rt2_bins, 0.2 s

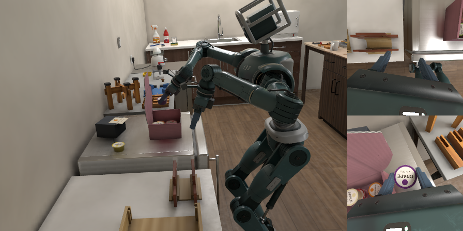R 547 -161 170, 68 -16 -71, -16 -99 6, 56. L 372 328 222, 33 -7 -94, -21 -98 0, 75. Base. Camera 378 1437 671, 6 -93 -35, -100 -4 -7

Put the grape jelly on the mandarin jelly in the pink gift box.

0 117 161 137 140 117 103 129 128 128 128 128 128 128 81 128 128 128
